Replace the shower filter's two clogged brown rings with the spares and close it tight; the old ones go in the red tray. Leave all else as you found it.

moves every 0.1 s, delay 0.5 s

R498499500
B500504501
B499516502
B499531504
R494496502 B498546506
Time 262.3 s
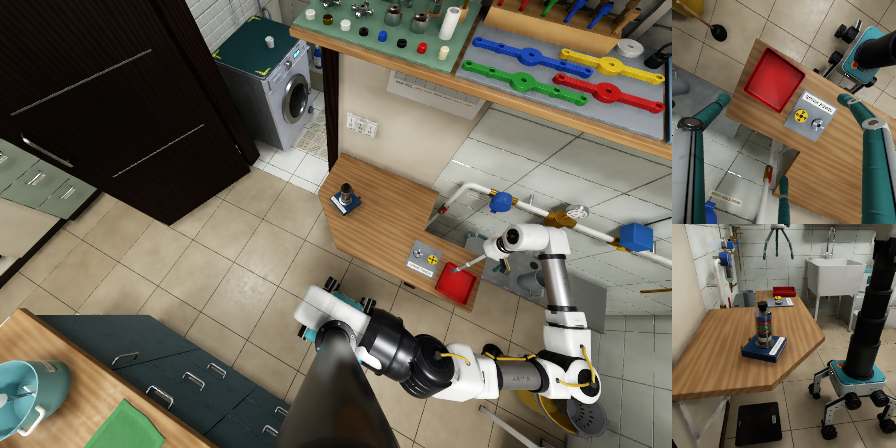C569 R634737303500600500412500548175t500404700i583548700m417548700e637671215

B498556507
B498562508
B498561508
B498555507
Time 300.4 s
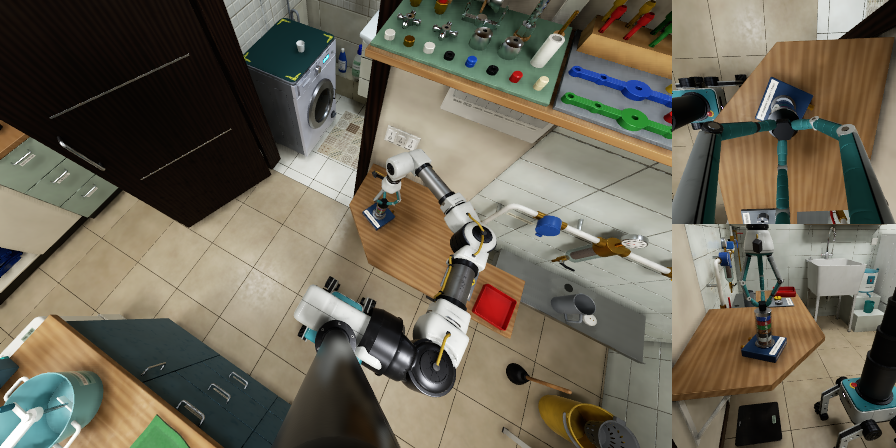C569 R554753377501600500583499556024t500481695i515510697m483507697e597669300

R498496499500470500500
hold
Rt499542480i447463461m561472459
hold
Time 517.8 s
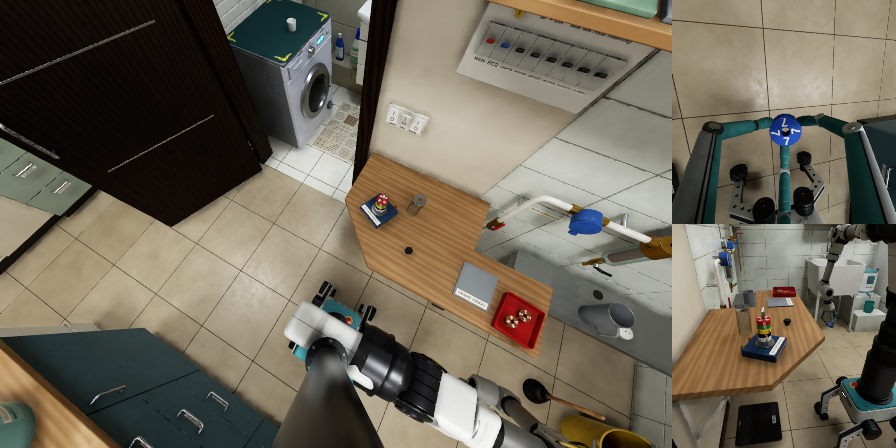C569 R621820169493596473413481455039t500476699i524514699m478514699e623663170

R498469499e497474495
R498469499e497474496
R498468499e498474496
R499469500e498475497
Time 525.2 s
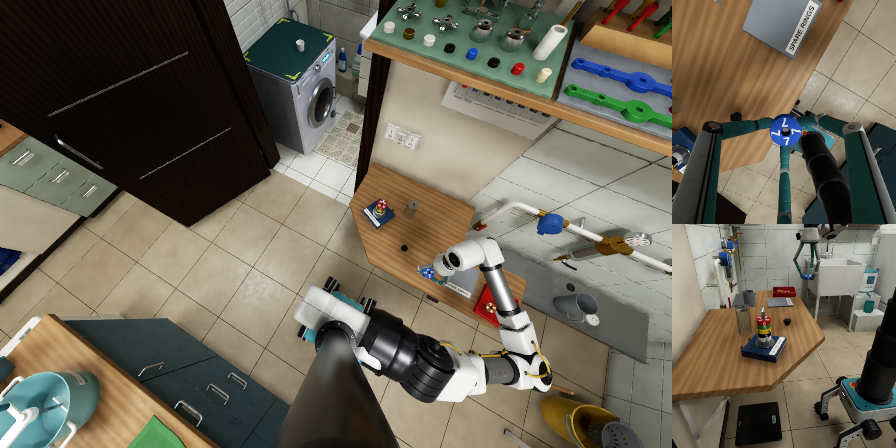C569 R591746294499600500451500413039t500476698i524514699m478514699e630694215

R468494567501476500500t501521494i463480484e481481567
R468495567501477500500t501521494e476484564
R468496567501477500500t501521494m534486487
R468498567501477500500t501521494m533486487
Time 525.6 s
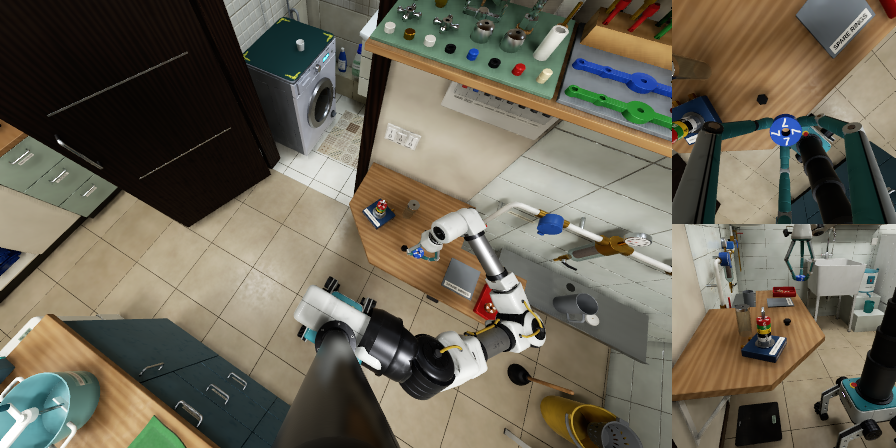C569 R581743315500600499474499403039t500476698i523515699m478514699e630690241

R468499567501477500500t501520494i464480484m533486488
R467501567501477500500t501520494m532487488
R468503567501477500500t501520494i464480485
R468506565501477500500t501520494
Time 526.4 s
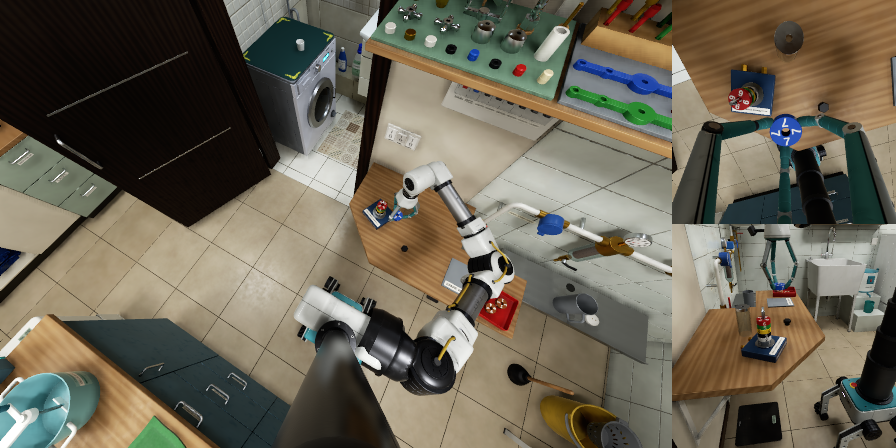C569 R562742357499600499524499403039t500476698i524515699m478514699e613681282

Rt501520494
Rt501520494
Rt501520494
Rt501520494
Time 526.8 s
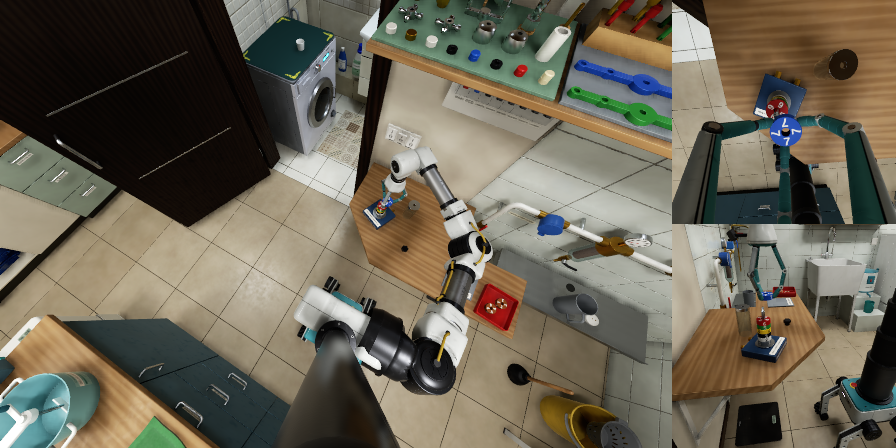C569 R555745374500600499545499411039t500476698i524514699m478514699e600678296

Rt501520494
R498501500t501520494
R498503501t501520494
R497505501t501520494m532487488
R497506501t501520494
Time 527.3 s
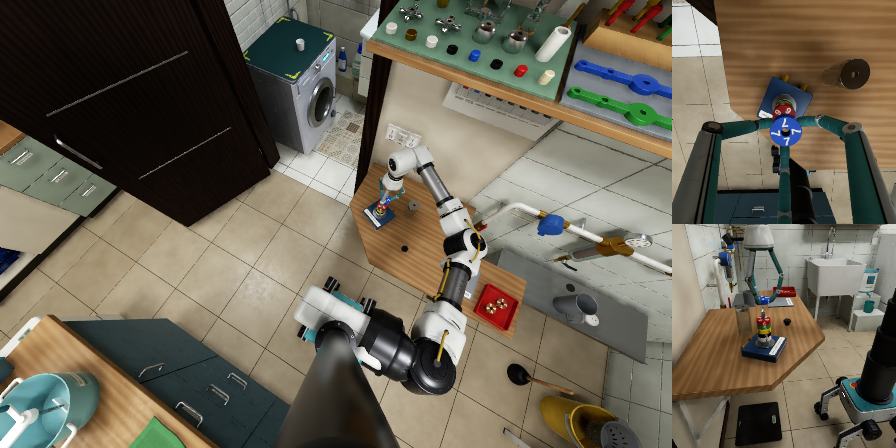C569 R554747377500600500549500413039t500476698i523515699m478514699e596679298

R498507500t501520495
R498507500t501520495
R499507499t501520494
R499507499t501519494i465481485m531488488
R499506499t501517495i467482486m529489489
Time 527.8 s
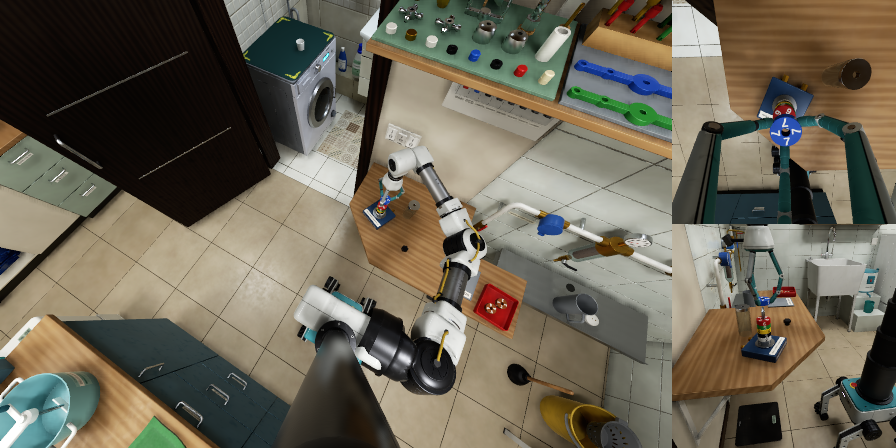C569 R554748377500600500549500413039t500476698i523515699m478514699e596679299

Rt501516496i468483487m529490490
Rt501516495m528490490
Rt501516495
Rt501516495i468483487
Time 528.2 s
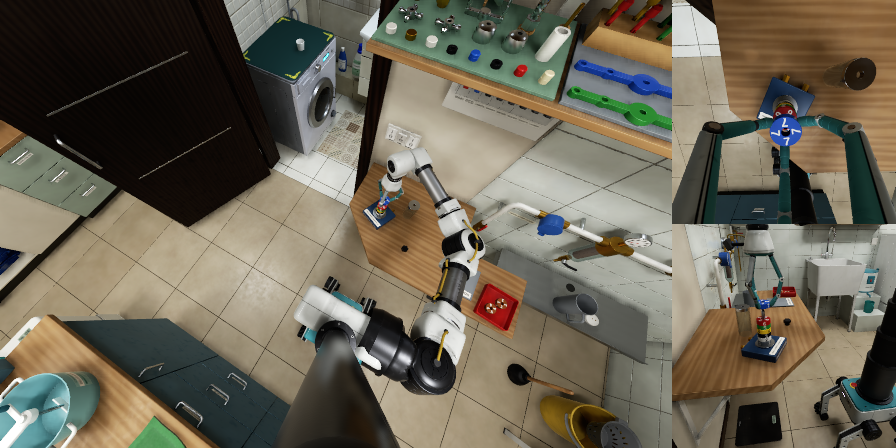C569 R553750377500600500549500413039t500476698i523514699m478514699e595680299

Rt501517495i467482486m529489489
Rt501519495i464481485m531487489
R498506500t501519494i463481484m531487488
R498514500t501519494i464481485
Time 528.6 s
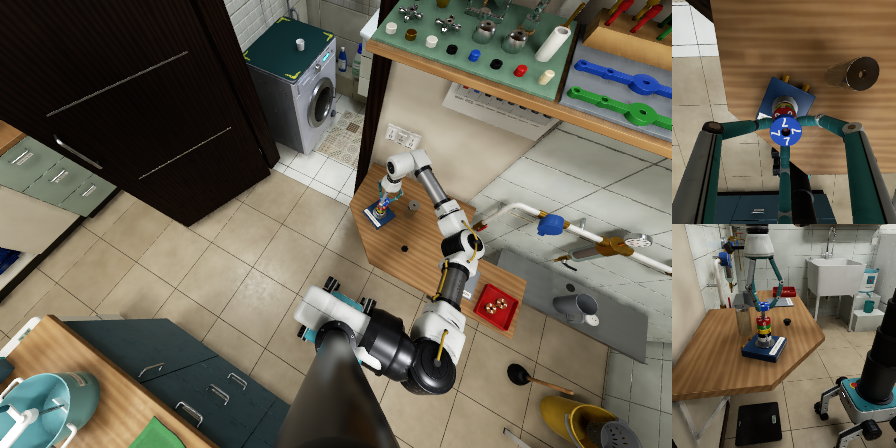C569 R553752377500600500549500413039t500476698i524514699m478515699e595681298

R498521499t501518495i465482486m530488489
R499522499t501514496i472485489m524490492
R499517499t500506499i489494497m510496498
R499511500t500499500i501500500m499500500
Rt500499500i501501500m499501500
R498502500t500498500i501501500m499501500
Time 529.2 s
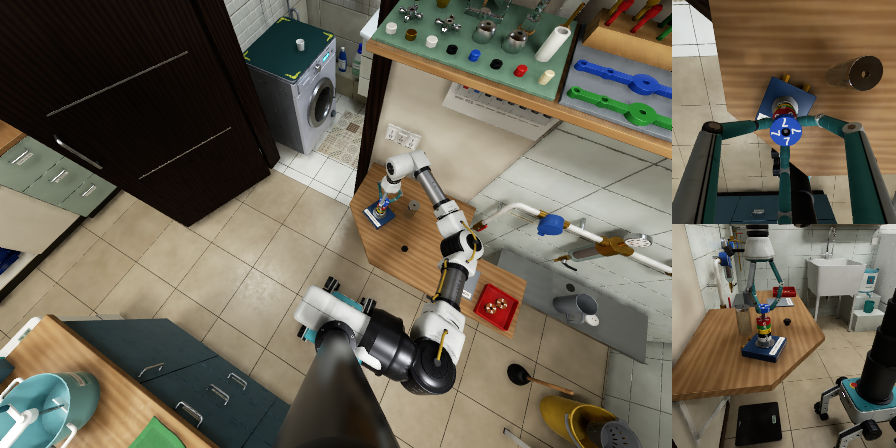C569 R553755377500600500549500413039t500476698i524514699m478514699e595681298

Rt500498500i501501500m499501500
Rt500494500i503502500m496502500
R499499499t500492500i505503500m494503500
Ri504502500m494502500
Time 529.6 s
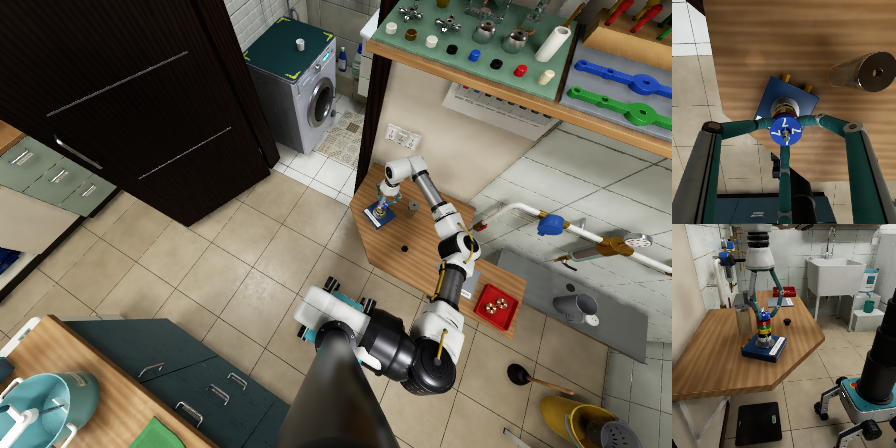C569 R553760377500600500549500413042t500475699i526515699m477515699e594684298

Rt500496501
R499498499i500500501
R499489499
R500478500t500497500i502501500m497501500
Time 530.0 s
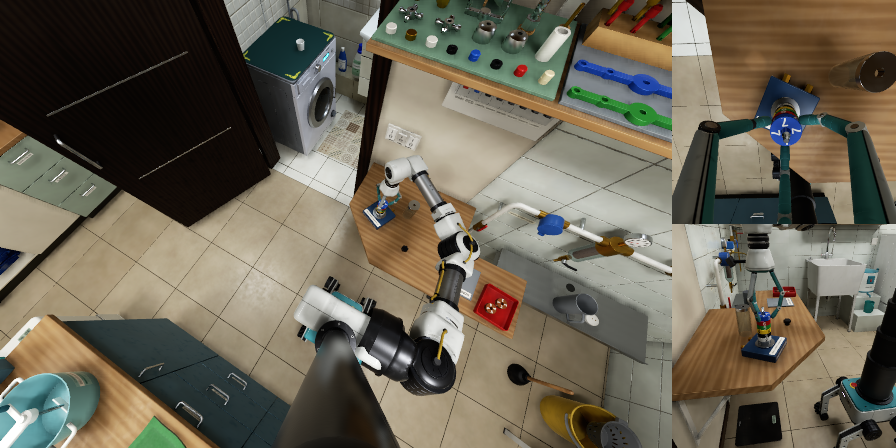C569 R553761377500600500549500413050t500470699i528517699m474517699e594685298

R508470500t500494500i505502500m495502500
R519468500t500495500
R537474499
R553481499
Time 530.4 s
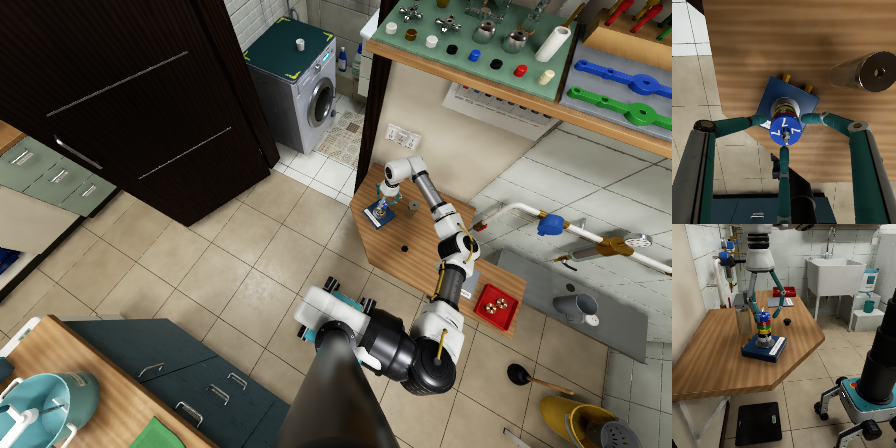C569 R553761377500600500549500413059t500464700i531518699m469518699e594685298

R564492499
R570499500
R569509500
R565516500
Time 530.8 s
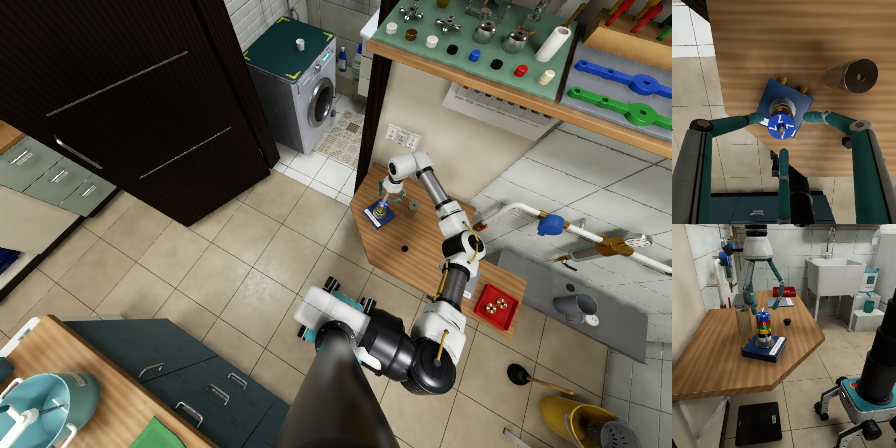C569 R557752377500600500549500413069t500459700i535520700m465520699e596681298

R551522499
R536523499
R519518499
hold
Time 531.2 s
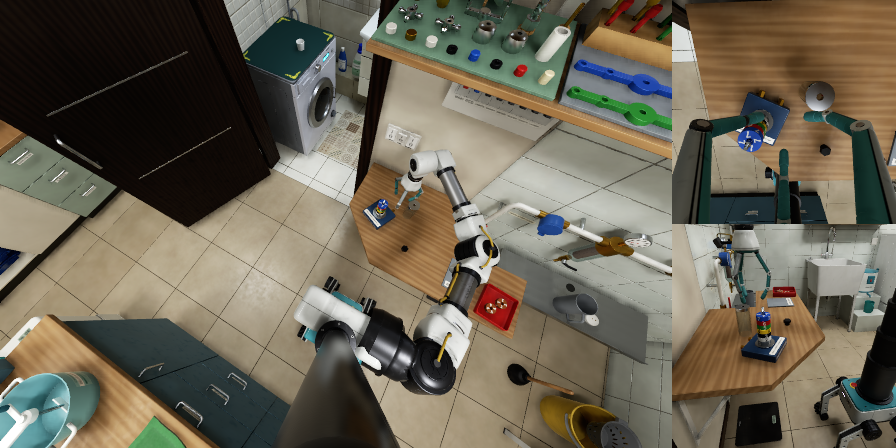C569 R576750377500600500549500413069t500459700i536520700m465520699e604678293

hold
hold
hold
R498505499
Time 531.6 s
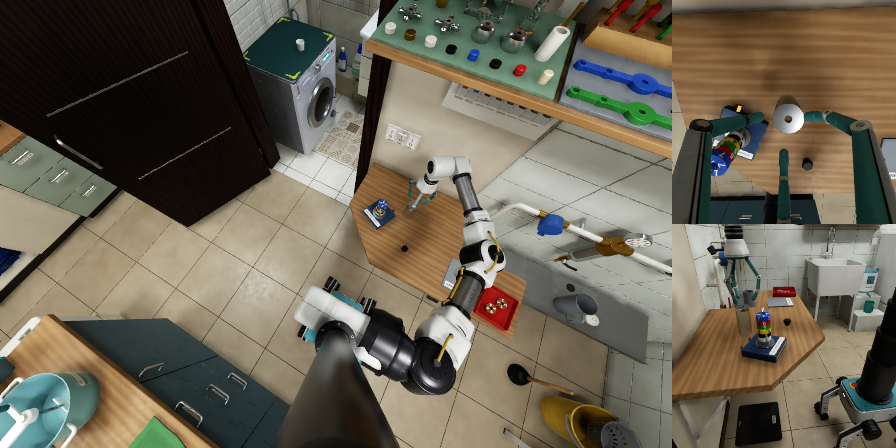C569 R592757378499600500549500413069t500459700i536520700m465520699e607679290

R498513499
R498522499500501500500
R498528500
R498527500
R498522500t500503500i497499500m502499501
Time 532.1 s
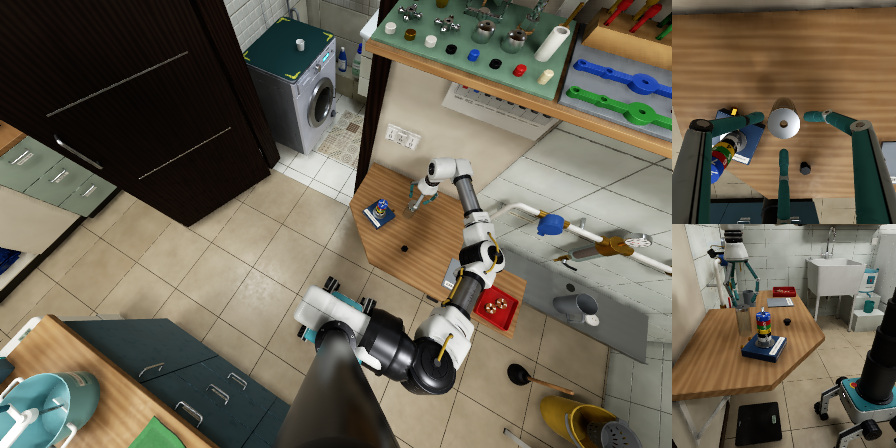C569 R594759378500600500549500413069t500459700i536520700m465520699e607679289

R498515499t500505500i495498500m504498501
R499509499t500505500m504498500
Rt500505500i496497500m505497500
Rt500505500i496497500m505497500
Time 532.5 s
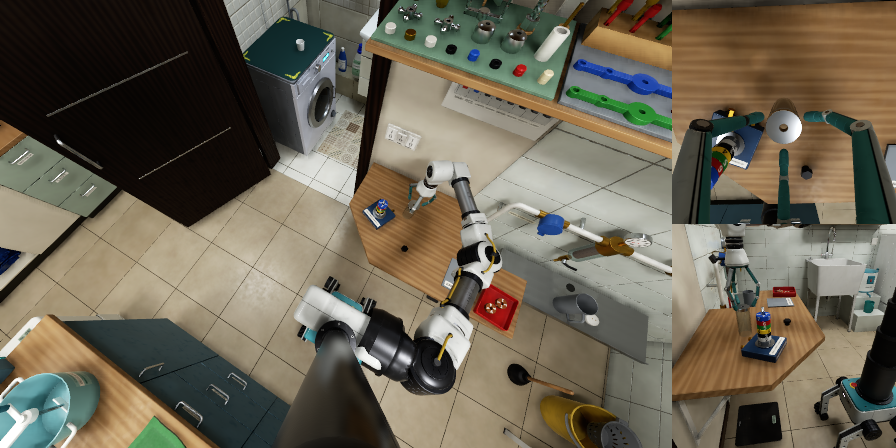C569 R594764378500600500548500412069t500459700i536520700m465520699e606682289

Rt500515496i481489495m519489495
Rt500535488i456475482m542476482
Rt500548480i441466468m557467468
Rt500541485i447468473m551470474
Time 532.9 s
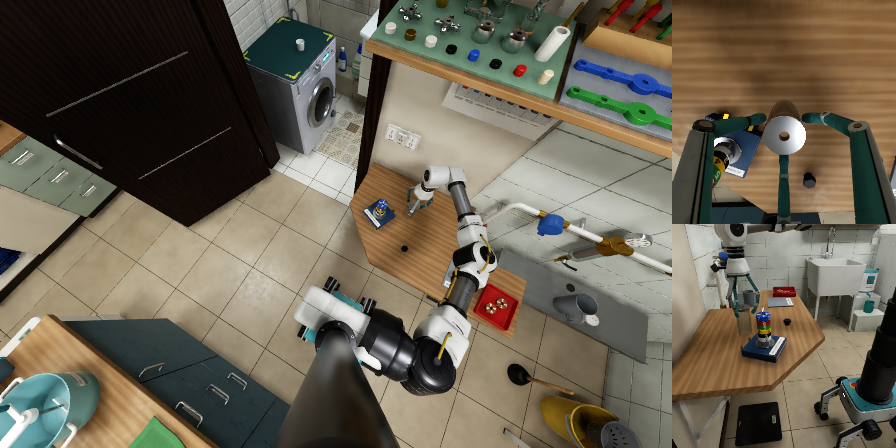C569 R594771377500600500548500412061t500463700i532519700m468518700e604685290

Rt500535488i452470477m546472478
Rt500531490i456471480m543474480
Rt500530491i458473482m541476482
R499497499t500529492i459474483m540477483
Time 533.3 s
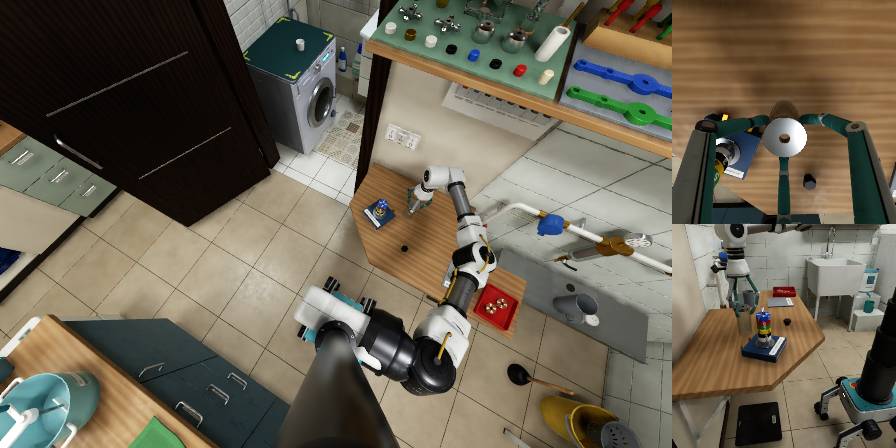C569 R594771378500600500548500412051t500469698i529518699m473516699e604685289

hold
Rt500528492i459475483
Rt500528492i460476484m538478484
hold
Rt500527492i461476484m537478484
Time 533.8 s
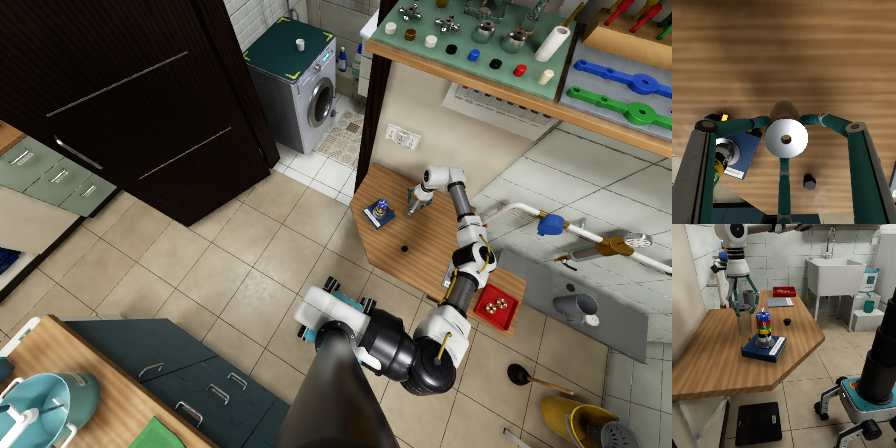C569 R594771378500600500548500412050t500470697i529518699m473516699e604685290

R498494500t500526493m537479485
R498485500
R497471500t500527492i459476483m538478484e504492500
R495455499
R491442498
R485434498
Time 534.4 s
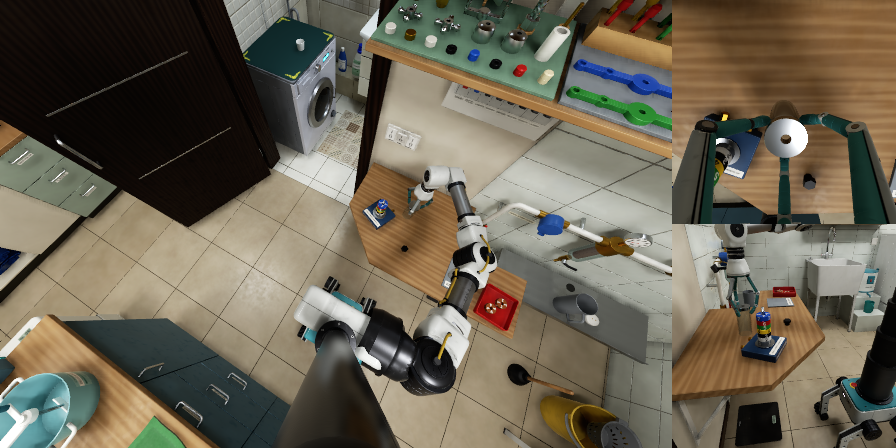C569 R594771377500600500548500412051t500470698i529518699m473516699e605685289

R478431499
R471433499
R463436499
R457440499
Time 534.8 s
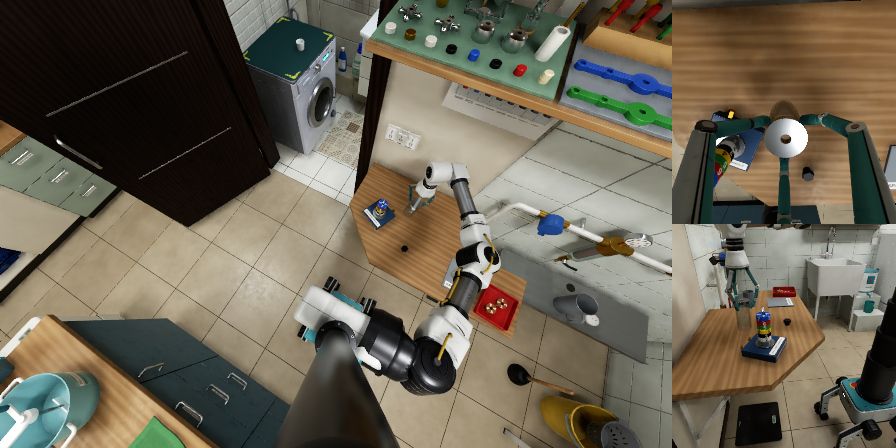C569 R593762377500600500548500412051t500469698i528518699m473516699e606682289

R450445499m539479484
R445451498
R441461498
R438474498
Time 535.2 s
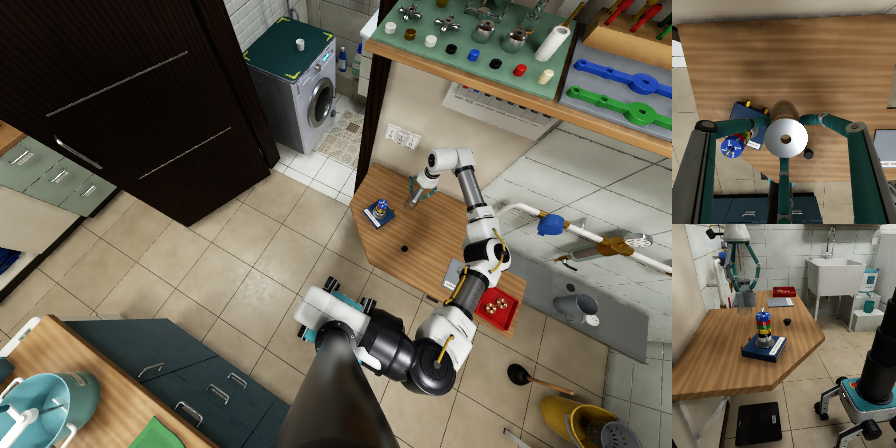C569 R587741377500600500548500412051t500469698i528518699m473516699e608674290

R445492499
R456512499
R472526499
R485532499e493522501
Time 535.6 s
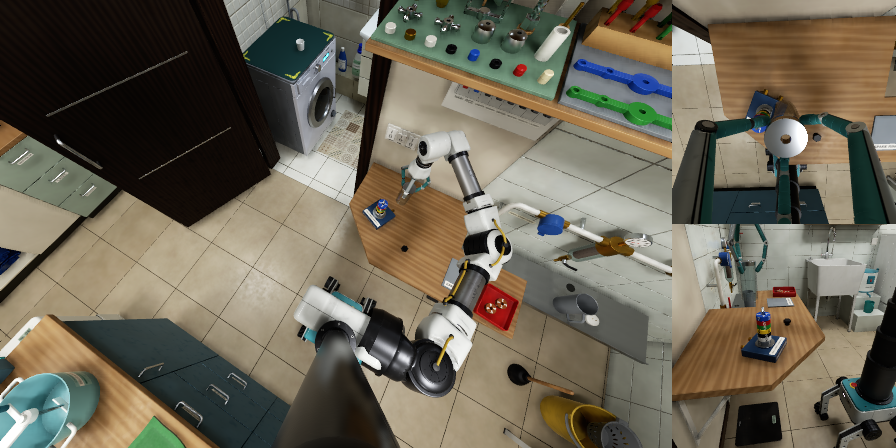C569 R572725377500600500548500412051t500469698i529518699m473516699e605667294

R493527499
R497517499
hold
hold
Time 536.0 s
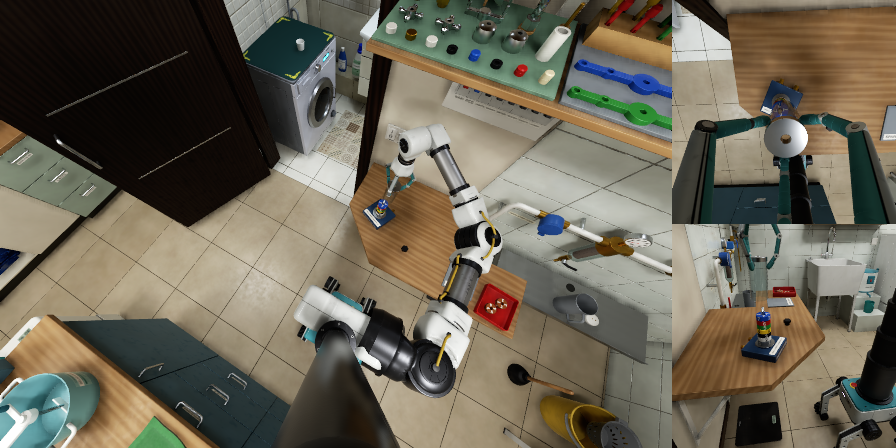C569 R556723377500600500548500412051t500469698i529518699m474516699e599665300

hold
hold
Rt500526493m539480484
hold
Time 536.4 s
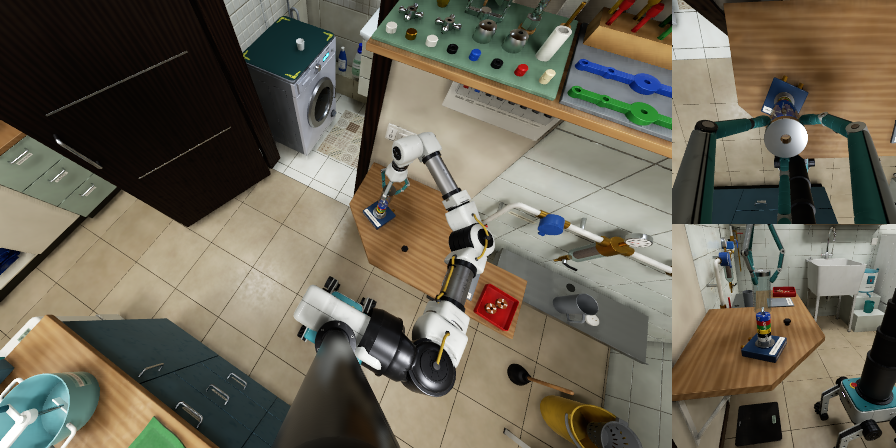C569 R554731377500600500548500412051t500469698i529518699m474516699e597671300

R498500499
R497503498i460477483
R497505498
R498506498
R498506499
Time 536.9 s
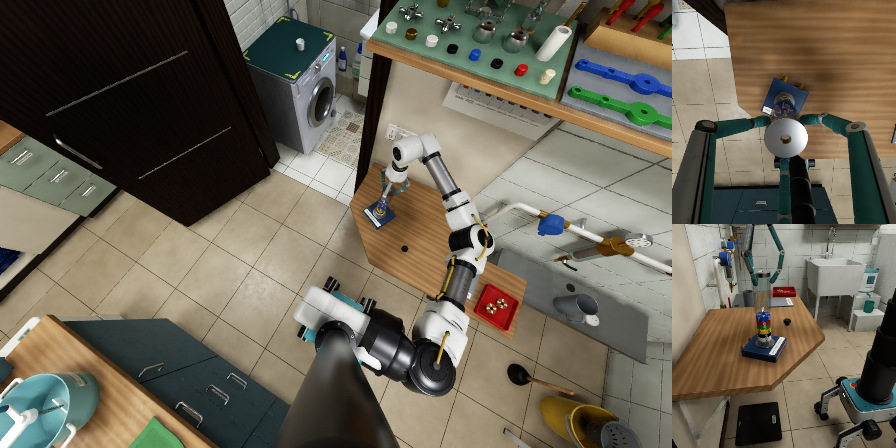C569 R554731377500600500548500412051t500469698i529518699m474517699e597671300

R499506499
hold
hold
hold
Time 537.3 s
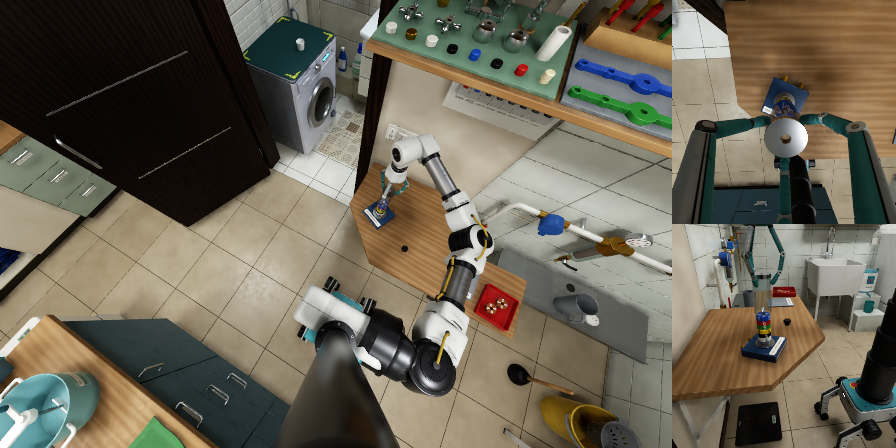C569 R553733377500600500548500412051t500469698i529518699m474517699e597672300

Ri459478483m538480484
hold
hold
R498508500
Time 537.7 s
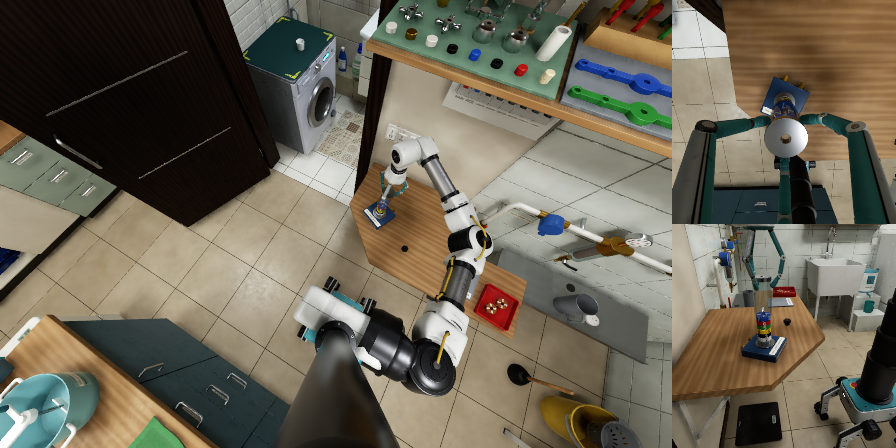C569 R553735376500600500548500412051t500469698i529518699m474517699e597673299

R498517500
R498527501
R499531501
R499534501
R499535500
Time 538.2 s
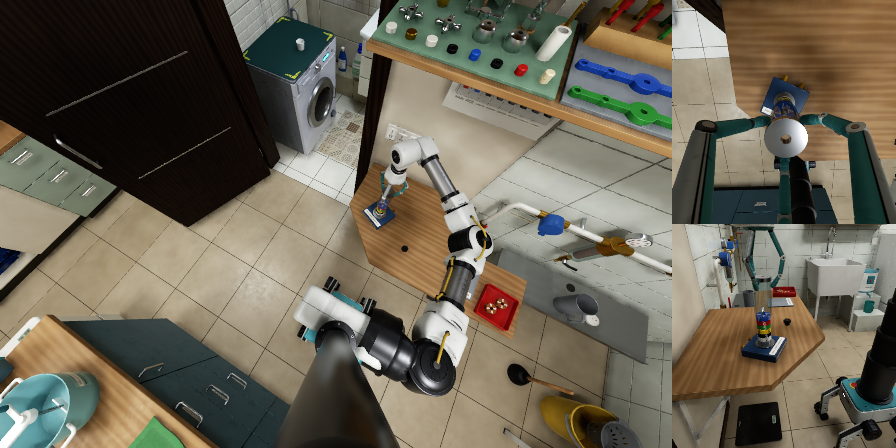C569 R553735376500600500548500412051t500470698i529518699m474517699e597673299

R499535500i458477482m540480483
R498535500
R499532500
R498528500t500520496i468483489m531484489
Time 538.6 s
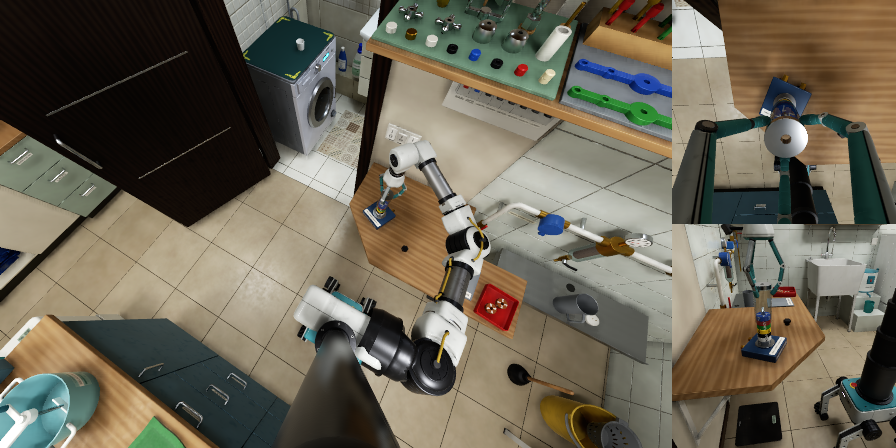C569 R553742377500600500548500412051t500470698i529518699m474517699e597676299

R499519500t500507499i489494498m511495498
R498512500t500499500i501500500m499500500
Ri501501500m499501500
Rt500499500i501501500m499501500
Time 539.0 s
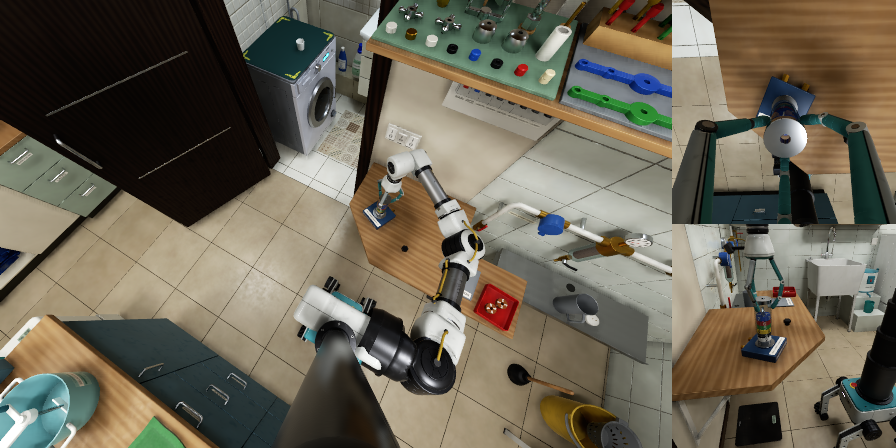C569 R554753377500600500548500412051t500469698i528518699m474517699e595681298

R499499499t500498500i501501500m499501500
Rt500494500i504502500m494503500
Rt500492501i505502500m493503500
Rt500495501i504501500
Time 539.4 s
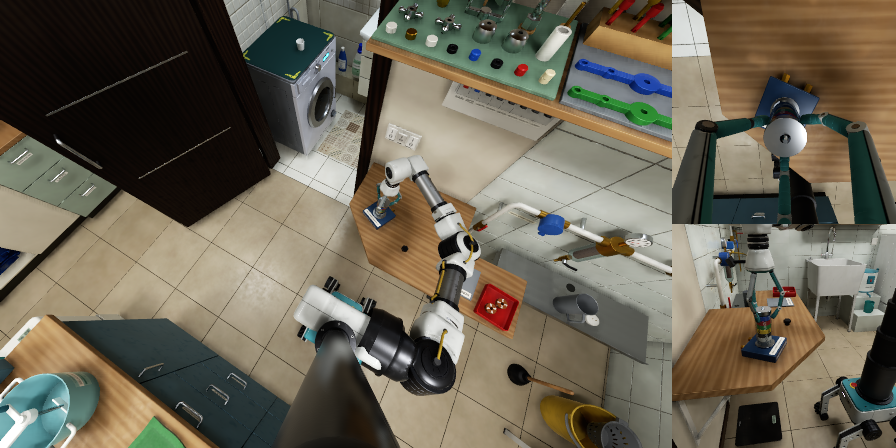C569 R554761377500600500548500412053t500468698i530518700m473517699e594684298

Rt500498501
R499497500t500499500m499500500
R499487500
R499475500500499499500
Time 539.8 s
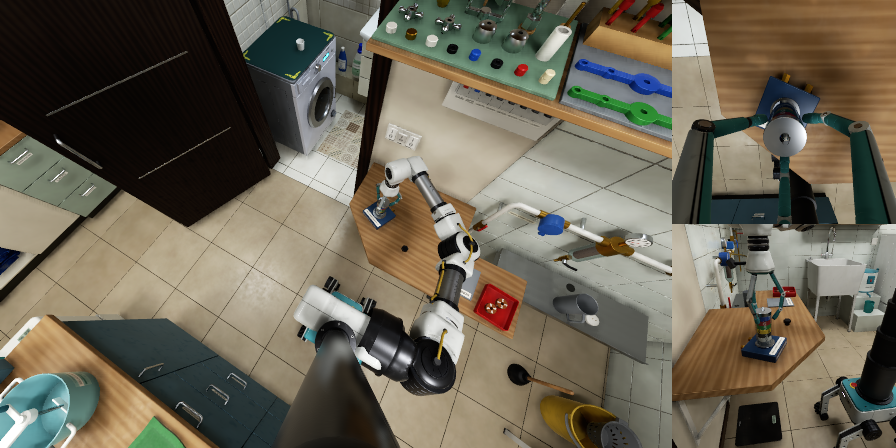C569 R553762377500600500548500412063t500463698i533520700m468520699e594685298

R498461499500498499500
R499453497500496499500
R504456490500490500500
R510466481500484500500t500502500i498498500m502499500
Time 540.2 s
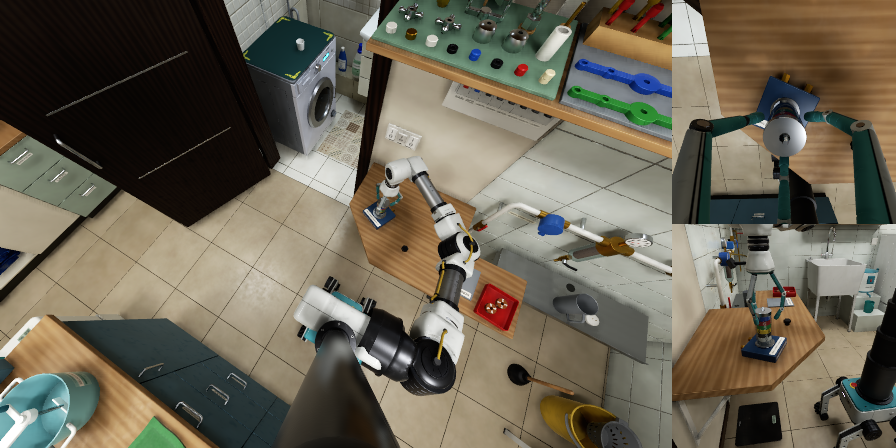C569 R554762377500600500548500412070t500459699i536521699m465521699e594685298

R516481472500479500500t500508500i493496500m507496500
R519494466500476500500t500512500i490494500m510494500
R520504464499476500500t500513497i483490496m517490496
R520511463499475500500t500501500i499500500m501500500
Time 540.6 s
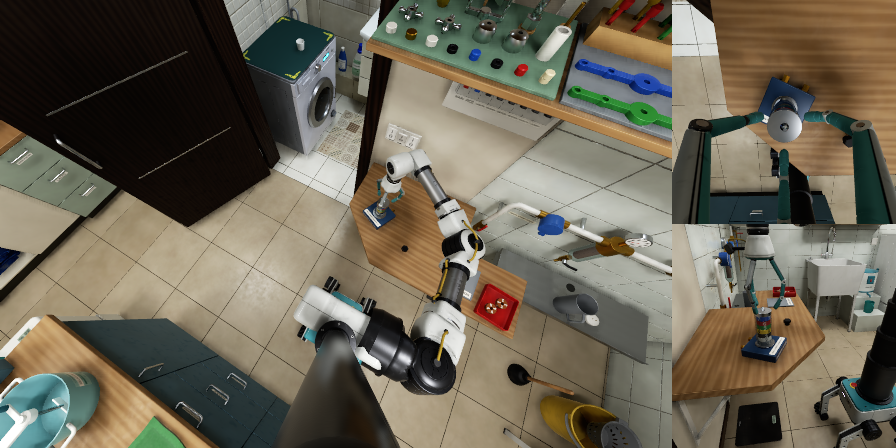C569 R554750377500600500550500414070t500459699i536521699m464521699e596680298

R520515464499475500500t500502500i496498500m503498500
R520518465499475500500t500499502i504502502m496502502
R519519466499475500500t500501501e523512468
R519520466500476500500e522511468
